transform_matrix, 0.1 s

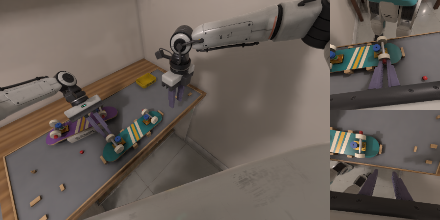R 480 -169 946, 0 0 -100, 51 -86 0, 44. L 442 155 870, -56 -32 -76, -50 86 0, 12. Base. Camera 142 -21 1348, 59 -17 -79, -28 -96 0
right matrix: 0.863 0.506 0.005 0.480 0.506 -0.863 0.004 -0.169 0.006 -0.001 -1.000 0.946; gripper: 0.044
left matrix: -0.661 -0.503 -0.557 0.442 -0.385 0.864 -0.324 0.155 0.644 0.000 -0.765 0.870; gripper: 0.012
base: 0.000 0.000 0.000

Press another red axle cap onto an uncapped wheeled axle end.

right matrix: 0.863 0.506 0.004 0.480 0.506 -0.863 0.004 -0.169 0.006 -0.001 -1.000 0.946
left matrix: -0.661 -0.503 -0.557 0.442 -0.385 0.864 -0.324 0.156 0.644 0.000 -0.765 0.870; gripper: 0.000
